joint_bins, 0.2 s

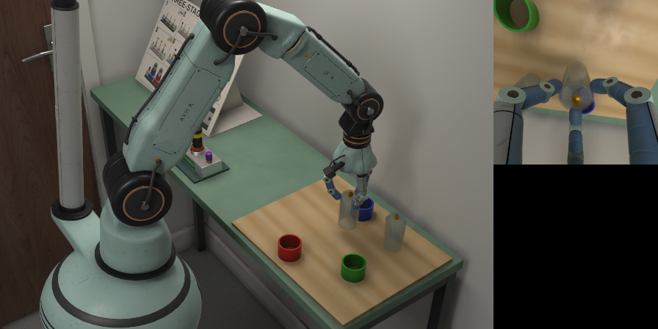R joints 15 21 108 3 45 -88, 438 -117 970, 0 0 -100, 31 95 0, 40, tips 0 -28 146, 25 15 146, -23 13 146. Torso joints 282. Base. Camera -465 -1045 1991, 45 67 -59, 83 -56 -1

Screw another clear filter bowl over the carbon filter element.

120 111 128 126 144 104 45 128 128 128 128 128 128 128 128 128 128 128 128 128
